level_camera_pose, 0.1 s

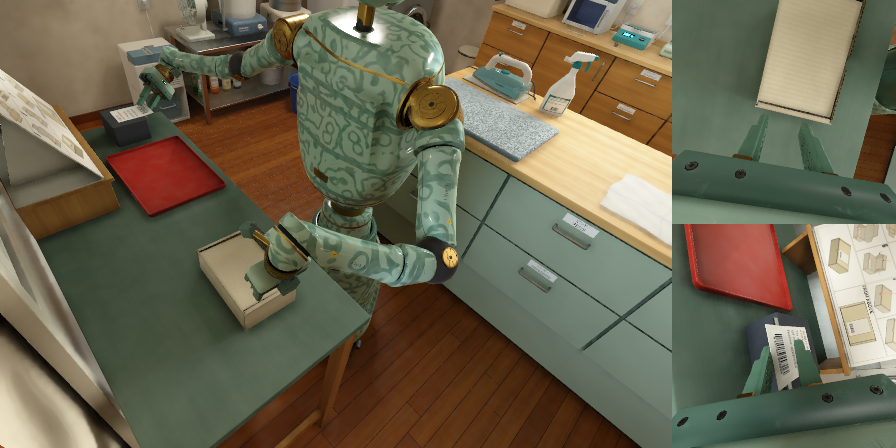R -570 698 1176, -25 42 -87, -36 -87 -32, 27. L -60 648 440, -22 95 19, 75 4 67, 39. Base. Camera 785, 9 71 70, 99 -12 0
R358674544475542413464413468027 L485662360478595519575504567039 B500500500

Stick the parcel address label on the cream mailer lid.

R357674544475542413464412468027
